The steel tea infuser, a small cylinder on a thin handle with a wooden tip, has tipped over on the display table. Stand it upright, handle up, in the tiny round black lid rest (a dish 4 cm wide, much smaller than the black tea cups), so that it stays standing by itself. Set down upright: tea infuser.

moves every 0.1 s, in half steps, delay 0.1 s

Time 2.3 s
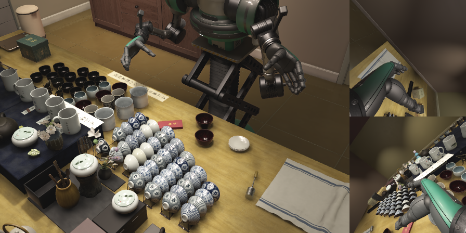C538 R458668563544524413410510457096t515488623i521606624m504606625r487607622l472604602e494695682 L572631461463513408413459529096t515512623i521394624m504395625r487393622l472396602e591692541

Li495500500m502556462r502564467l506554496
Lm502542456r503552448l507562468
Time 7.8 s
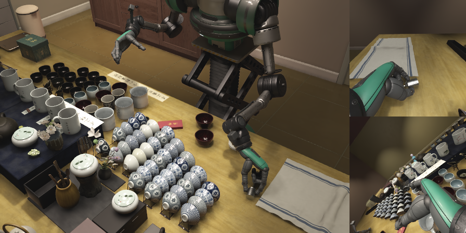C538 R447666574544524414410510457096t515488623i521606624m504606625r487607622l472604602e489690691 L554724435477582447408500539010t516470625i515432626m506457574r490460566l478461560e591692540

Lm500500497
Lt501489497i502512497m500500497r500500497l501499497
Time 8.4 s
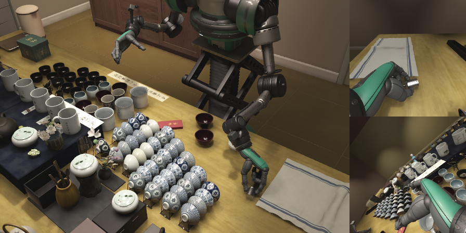C538 R447666573544524414410510457096t515488623i521606624m504606625r487607622l472604602e489690691 L554724435477582447408500539009t515469624i516434625m506456568r490460561l479460555e591692540

L499452501504512496500m500500497r500499497l500500498e518490487
L496442501510524493500e530484482
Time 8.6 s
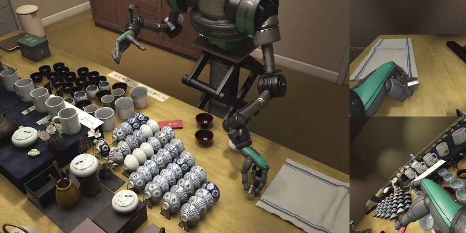C538 R447666573544524414410510457096t515488623i521606624m504606625r487607622l472604602e489690691 L554721435477582447408500540009t515469624i516434625m506456567r490460559l479460554e591691539

L494440503516538490500m500500497r500499498l500499498
L494444503520546489500
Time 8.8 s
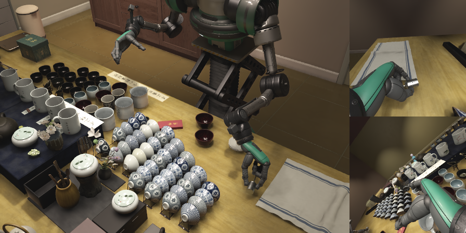C538 R447666573544524414410510457096t515488623i521606624m504606625r487607622l472604602e489690691 L553716435476584451411501546009t515470624i515434625m506456565r490459558l479460553e594690538

L492450506520550486500
L487456507518550484500m500499499r500499499l500499499
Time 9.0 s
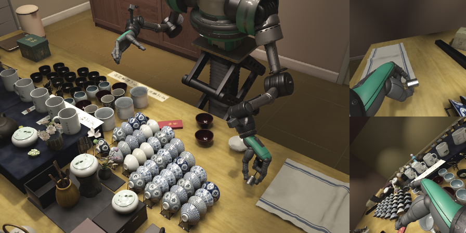C538 R447666573544524414410510457096t515488623i521606624m504606625r487607622l472604602e489690691 L552710436472588461420501559009t515470624i515434625m506456564r490459557l478459552e597688535

L487464507516546484500
L490470507514540486500
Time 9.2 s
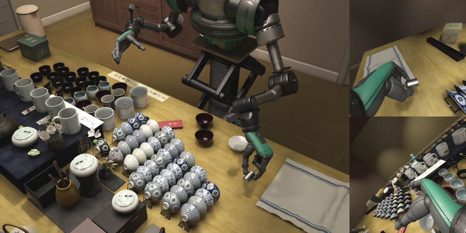C538 R447666573544524414410510457096t515488623i521606624m504606625r487607622l472604602e489690691 L551706437471592472431501572009t515470624i515434625m506456563r490459557l478459551e600685533

L493480507508528489500
L493486507506520492500
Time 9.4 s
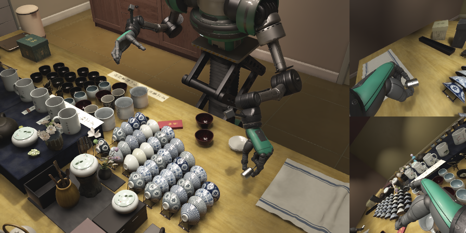C538 R447666574544524414410510457096t515488623i521606624m504606625r487607622l472604602e489690691 L550703438473594480442500581010t515469624i515434625m506455563r490458556l478458551e602683531

hold
hold
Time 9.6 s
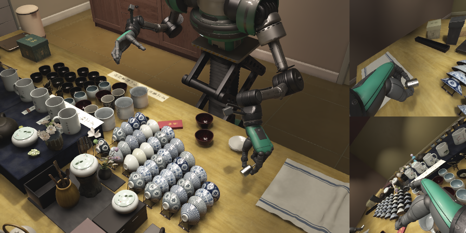C538 R447666573544524414410510457096t515488623i521606624m504606625r487607622l472604602e489690691 L550702439475595484448501586010t515470624i515434625m506455563r490458556l478458551e603682530

hold
L490494513501504499500
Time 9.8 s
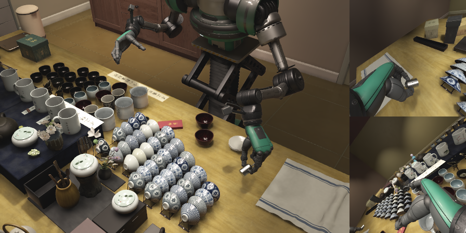C538 R447666573544524414410510457096t515488623i521606624m504606625r487607622l472604602e489690691 L549702439475596485450500586010t515469624i515434625m506455563r490458556l478458551e603681530

L477488528503510497500e507496501
L465484544504522493500
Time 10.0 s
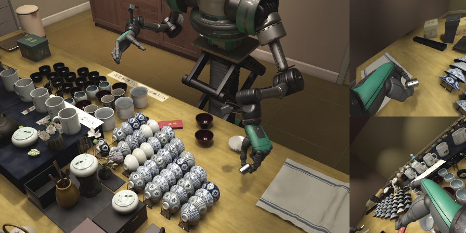C538 R447666573544525414410510457096t515488623i521606624m504606625r487607622l472604602e489690691 L548701441475596486451500587010t515469624i515434625m506455563r490458556l478458551e603681530

L459482552506532489500
L448482566506544483500
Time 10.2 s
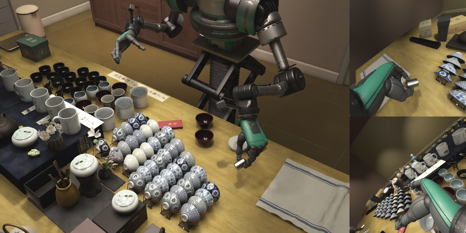C538 R447666573544524414410510457096t515488623i521606624m504606625r487607622l472604602e489690691 L545699445477597489458500591010t515470624i515434625m506455563r490458556l478458551e604681530

L438482576504552482500
L435486576504556482500
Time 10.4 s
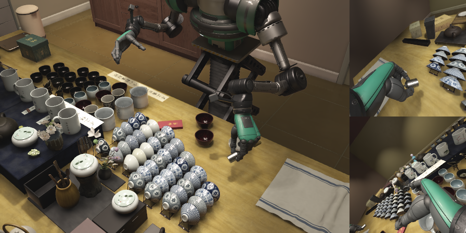C538 R447666573544524414410510457096t515488623i521606624m504606625r487607622l472604602e489690691 L539698452482598494473501596010t515470624i515434625m506455563r490458556l478458551e605680530

L438490571504554479500
L438492568501554479500
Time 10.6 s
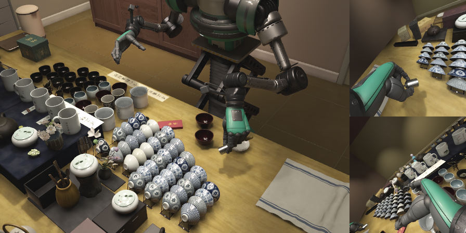C538 R447666574544524414410510457096t515488623i521606624m504606625r487607622l472604602e489690691 L533697460488599498492501600010t515470624i515434625m506455563r490458556l478458551e605679529

L438494568499556479500e496486482
L438496571497556480500e493488482
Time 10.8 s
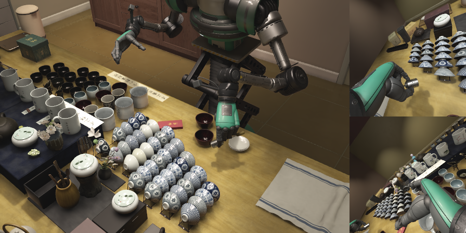C538 R447666573544524414410510457096t515488623i521606624m504606625r487607622l472604602e489690691 L527696467496600500511501599010t515470624i515434625m506455563r490458556l478458551e605678528

L436496572496556482500
L435494573493554482500
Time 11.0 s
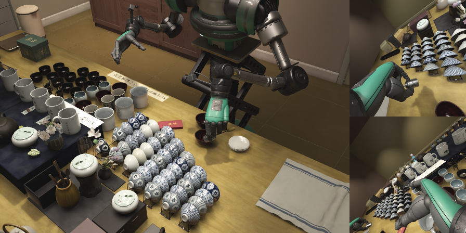C538 R447666573544524414410510457096t515488623i521606624m504606625r487607622l472604602e489690691 L521696474503600498530501595010t515469624i515434625m506455563r490458556l478458551e604677526

L436494575490554482500
L438496576489554483500
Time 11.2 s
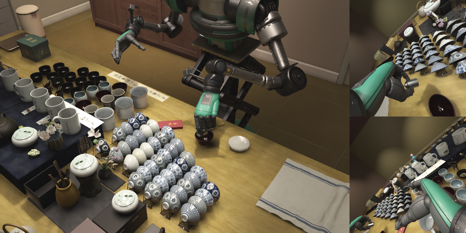C538 R447666573544524414410510457096t515488623i521606624m504606625r487607622l472604602e489690691 L514695483510599493551501586010t515469624i515434625m506455563r490458556l478458551e600677524

L436496578489556483500
L435496579487556484500
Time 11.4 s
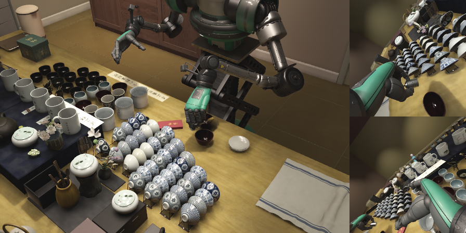C538 R447666573544524414410510457096t515488623i521606624m504606625r487607622l472604602e489690691 L509695489513598488563501577010t515469624i515434625m506455563r490458556l478458551e599677523

L436496581486554486500
L438498582483554489500
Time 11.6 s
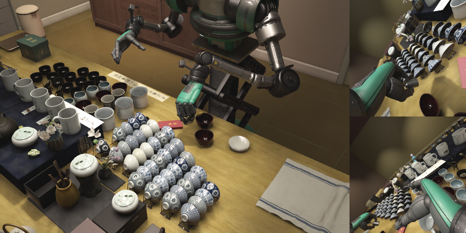C538 R447666573544525414410510457096t515488623i521606624m504606625r487607622l472604602e489690691 L501694499516596478580500560010t515469624i515434625m506455563r490458556l478458551e593677522

L439498583483554491500
L441498585482554493500
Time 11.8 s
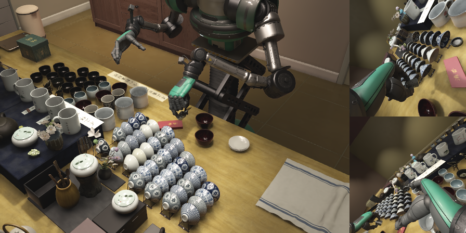C538 R447666573544524414410510457096t515488623i521606624m504606625r487607622l472604602e489690691 L497694505515595471588500548010t515469624i515434625m506455563r490458556l478458551e591677522

L442496586480554494500
L442498586480556494500
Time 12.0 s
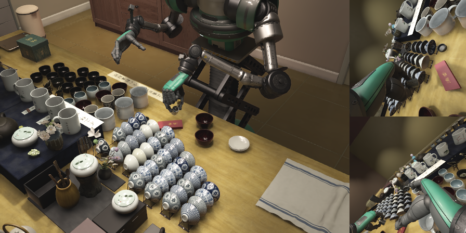C538 R447666573544524414410510457096t515488623i521606624m504606625r487607622l472604602e489690691 L491694513512592463595501531010t515469624i515434625m506455563r490458556l478458551e587678522

L443500588480556497500
L445502589480554500500
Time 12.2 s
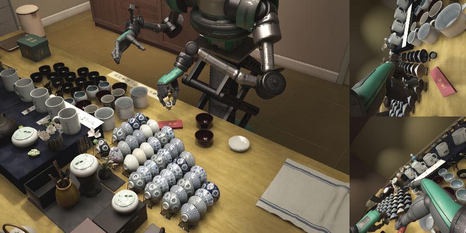C538 R447666574544524414410510457096t515488623i521606624m504606625r487607622l472604602e489690691 L485694521505589454599500512010t515469624i515434625m506455563r490458556l478458551e583679522

L443504590479554501500
L446514585479554504500
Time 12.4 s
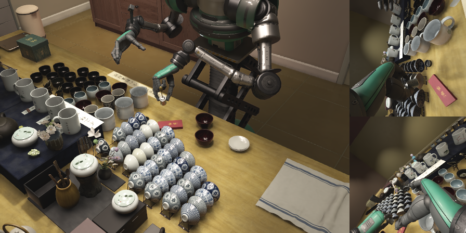C538 R447666573544524414410510457096t515488623i521606624m504606625r487607622l472604602e489690691 L479694530496585448600500493010t515469624i515434625m506455563r490458556l478458551e579679522

L450526572480552506500
L459546544486542506500
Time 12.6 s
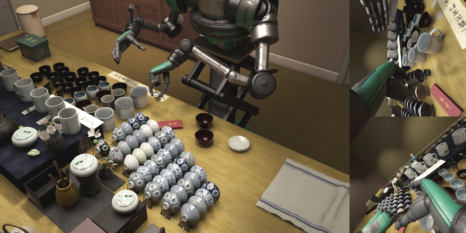C538 R447666574544524414410510457096t515488623i521606624m504606625r487607622l472604602e489690691 L472696540482580442596500471010t515469624i515434625m506455563r490458556l478458551e575680524

L467562516490530504500
L477566491496516501500
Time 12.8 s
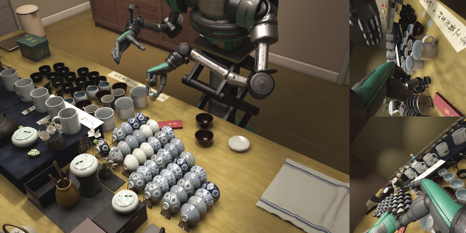C538 R447666574544524414410510457096t515488623i521606624m504606625r487607622l472604602e489690691 L469700543476578442592500462010t515469624i515434625m506455563r490458556l478458551e575681524

L486556483e511498500
L492538483
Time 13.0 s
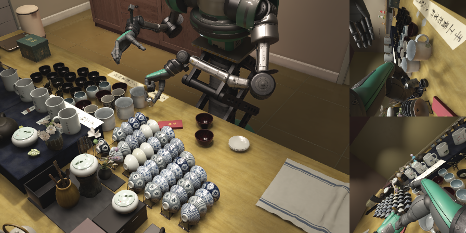C538 R447666573544525414410510457096t515488623i521606624m504606625r487607622l472604602e489690691 L466706542473577442590500457010t515469624i515434625m506455563r490458556l478458551e576681524

L494524489
L497512494
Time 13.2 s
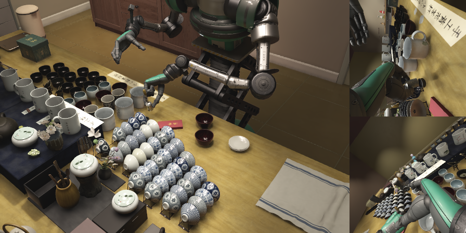C538 R447666573544525414410510457096t515488623i521606624m504606625r487607622l472604602e489690691 L466710540473577442590500457010t515469624i515434625m506455563r490458556l478458551e577681524

hold
hold
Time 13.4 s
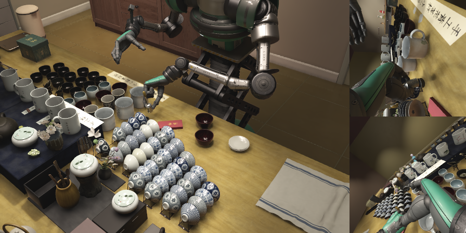C538 R447666574544524414410510457096t515488623i521606624m504606625r487607622l472604602e489690691 L465711540473577442590500457010t515469624i515434625m506455563r490458556l478458551e577681524

hold
L499500499
L496502496
L493502493500500503500
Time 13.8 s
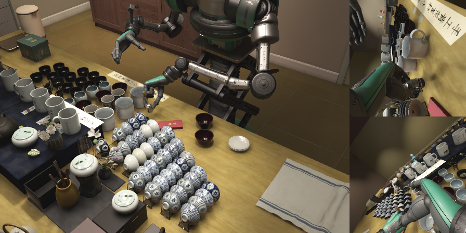C538 R447666574544524414410510457096t515488623i521606624m504606625r487607622l472604602e489690691 L465711540473577442590500457010t515469624i515434625m506455563r490458556l478458551e577681524

L492504492
L492504492t502489497r499499500
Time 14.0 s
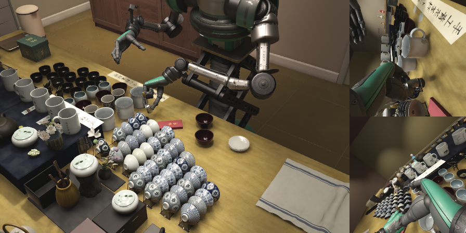C538 R447666574544524414410510457096t515488623i521606624m504606625r487607622l472604602e489690691 L465711539472577442590501457010t515469624i515434625m506455563r490458556l478458551e577681524

L490504493
L492504494
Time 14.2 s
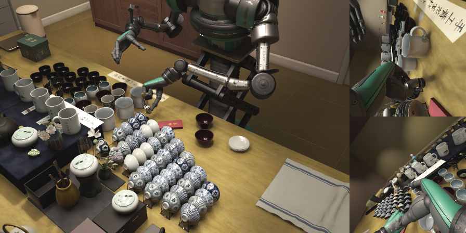C538 R447666573544524414410510457096t515488623i521606624m504606625r487607622l472604602e489690691 L464712538472577442590501457010t515470624i515434625m506455563r490458556l478458551e577681524

L493504493501500501500
L493504493
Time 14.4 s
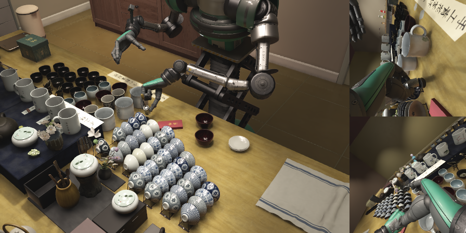C538 R447666574544524414410510457096t515488623i521606624m504606625r487607622l472604602e489690691 L463712538472577442590501457010t516470624i515434625m506455563r490457556l478458551e576681525

L493504490
L493506493
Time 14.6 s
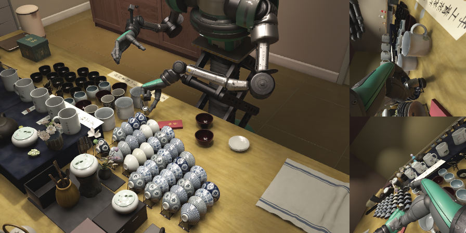C538 R447666574544524414410510457096t515488623i521606624m504606625r487607622l472604602e489690691 L462713537471577443591502458010t516470624i515434625m506455563r489457556l478458551e576681524

L493504493500500503500
L494506492
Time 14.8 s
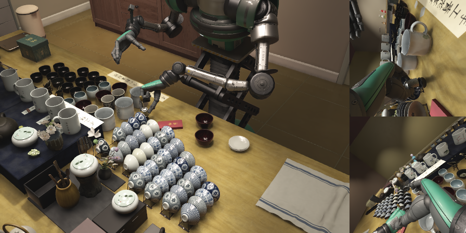C538 R447666573544524414410510457096t515488623i521606624m504606625r487607622l472604602e489690691 L461714536471577443590502457010t516470624i515434625m506455563r489457556l478458551e575681525

L496506490
L496506493501498501500
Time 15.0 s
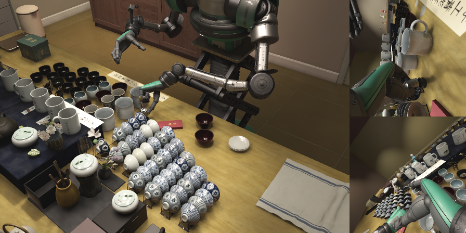C538 R447666574544524414410510457096t515488623i521606624m504606625r487607622l472604602e489690691 L461714535471577443591503458010t516470624i515434625m506455563r489457556l478458551e576681525

L497506494
L499508496500500500500
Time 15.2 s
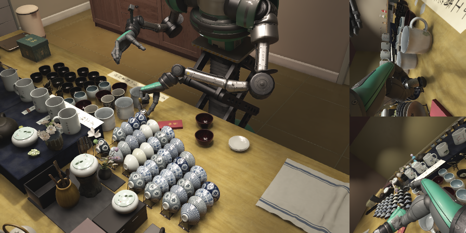C538 R447666573544524414410510457096t515488623i521606624m504606625r487607622l472604602e489690691 L460715534471577443591503458010t516470624i515434625m506455563r489457556l478458551e575681525

L499508496
L497508497
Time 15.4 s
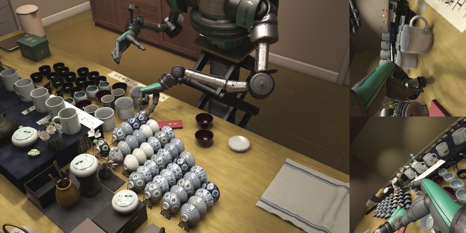C538 R447666574544524414410510457096t515488623i521606624m504606625r487607622l472604602e489690691 L460716534471577443591504458010t516470624i515434625m506455563r489457556l478458551e576681525

L499508499497500503500
L500506500493500504500
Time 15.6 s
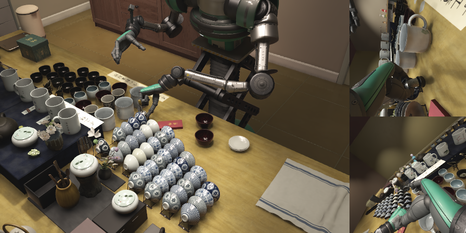C538 R447666573544524414410510457096t515488623i521606624m504606625r487607622l472604602e489690691 L460716533471577443591503458010t516470624i515434625m506455563r489457556l478458551e575681525

L503504503486500506500
L503504506482500507500
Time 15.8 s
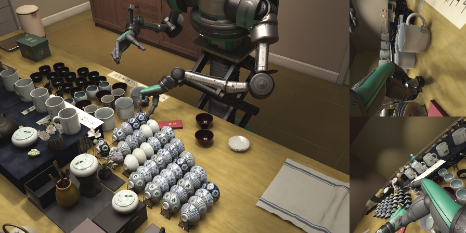C538 R447666573544524414410510457096t515488623i521606624m504606625r487607622l472604602e489690691 L460717533470575441591504458010t516470624i515434625m506455563r489457556l478458551e576682525

L503506508480500508500
L503506508480500511500
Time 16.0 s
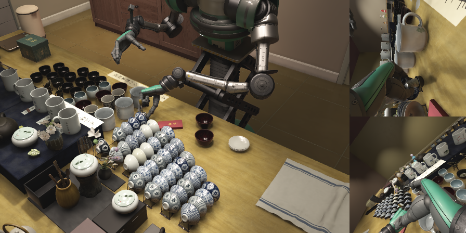C538 R447666573544524414410510457096t515488623i521606624m504606625r487607622l472604602e489690691 L460717533468571437591503458010t516470624i515434625m506455563r489457556l478458551e577683527

L506506508480500511500
L504506507483500508500
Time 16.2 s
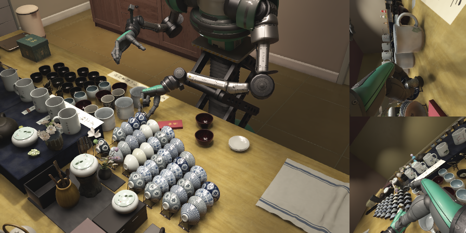C538 R447666574544524414410510457096t515488623i521606624m504606625r487607622l472604602e489690691 L460718534465565432590504457010t516470624i515434625m506455563r489457556l478458551e578685529

L501506504487500504500t500490497i502512497
L501508501
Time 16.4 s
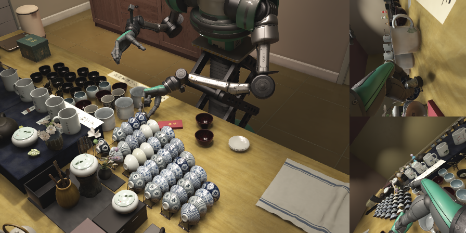C538 R447666574544524414410510457096t515488623i521606624m504606625r487607622l472604602e489690691 L460718535463560429590504457010t516470624i515434625m506455563r489457556l478458551e579686530

L501510501
L501510501
